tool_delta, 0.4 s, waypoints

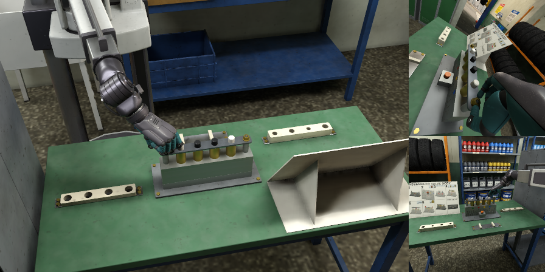R -124 866 881, -1 100 -2, 96 0 -29, 4, tips 17 31 104, 18 65 105, 6 35 84, -8 30 74, -18 31 65. Base. Camera 1014, -1 68 74, 100 1 0

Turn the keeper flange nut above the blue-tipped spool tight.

R501500499499501498499t501500500i499499500m500501501r500502504l500501505 B500500500
